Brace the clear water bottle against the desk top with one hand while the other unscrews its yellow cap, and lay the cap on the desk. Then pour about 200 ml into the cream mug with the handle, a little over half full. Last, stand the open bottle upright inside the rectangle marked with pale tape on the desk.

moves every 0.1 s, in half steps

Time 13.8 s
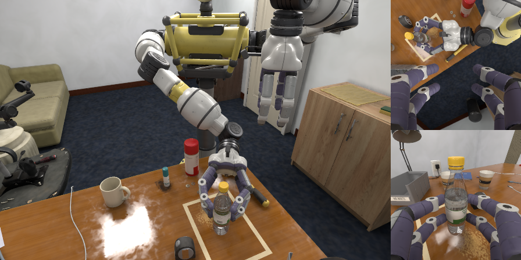C532 R520657376482528406402500519049t529464734i529538734m471538734r471464734e449578513 L560588416500600500523500597087t529556735i529443735m471443735r471557735e641524499

R522454548500496500500 L463540465499504496500t500488500i500512500m500512500r500488500
R533474569500496500500 L455552455496506495500t500488500i500512500m500512500r500488500
R535498577500496500500 L449560448496506495500t500499500i500502500m500502500r500498500
R531516568 L446562445496506495500t500493499i500510498m500510498r500490498
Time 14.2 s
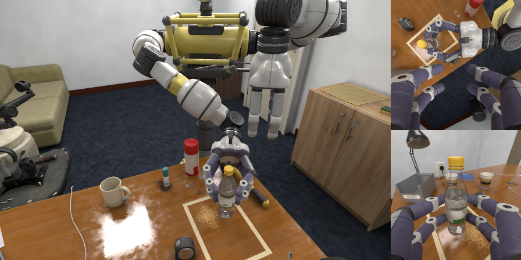C532 R526652388485528405401500515049t529464734i529538734m471538734r471464734e445570512 L552598407503600501527499596062t529543735i529456735m471456735r471544735e628530494

R523522549498498501500 L444562446496506495500t500496500i500505500m500505500r500495500
R517526530 L444560446494506495500r500495500
R506520513500500500500 L450554452493504496500t500495499i500507499m500507499r500493499
R503510503 L458546458493504496500t500488497i500518495m500518495r500482495
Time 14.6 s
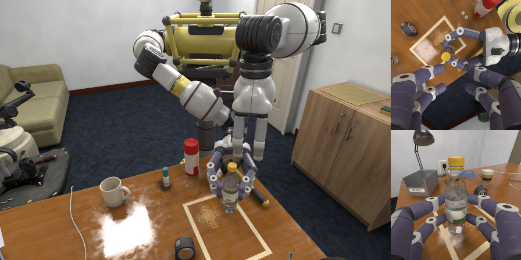C532 R529657395486527405401500514049t529464734i529538734m471538734r471464734e447573512 L541610397506600501530497595051t529538734i529461734m471461734r471538734e608538489

L469534467493504496500t500501500i500499500m500499500r500501500
L476524476i500494502m500494502r500506502
L487514485
hold
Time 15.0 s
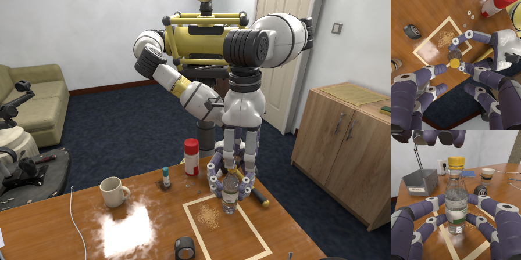C532 R529657395486528405401500515049t529464734i529538734m471538734r471464734e447573512 L536616392508600499532499595051t529538734i529462734m471462734r471538734e598542488

L499500498
hold
L500500500
R500502500 L502506499t500499500i500504499m500504499r500496499
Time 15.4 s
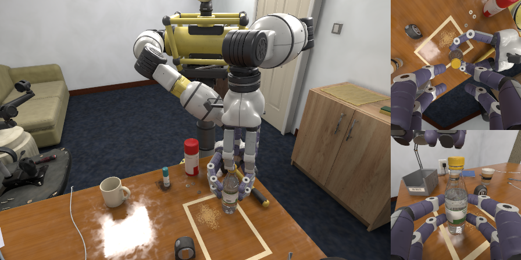C532 R529657395486528405401500514049t529464734i529538734m471538734r471464734e447573512 L536616391508600497532500595052t529539734i529462735m471462735r471538735e599542488

R501510502 L502514499t500492498i500514496m500514496r500486496
R501516502 L500528500t500497500i500505499m500505499r500495499
R500516500 L499540498t500490497i500514496m500514496r500486496
R500510500 L500542500t500500501i500500501m500500501r500500501
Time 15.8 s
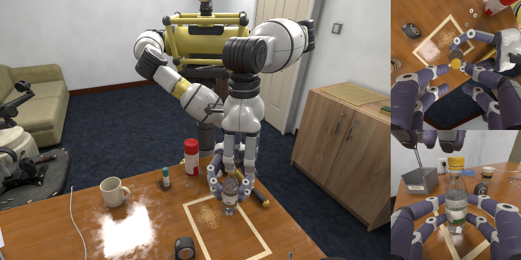C532 R529660395486528405401500515049t529464734i529538734m471538734r471464734e448575512 L536622391508600497532500595037t529533733i529471732m471471732r471529732e600544487

L500534500t500502501i500494502m500494502r500506502
L500520500
Lt500502501
R498504501
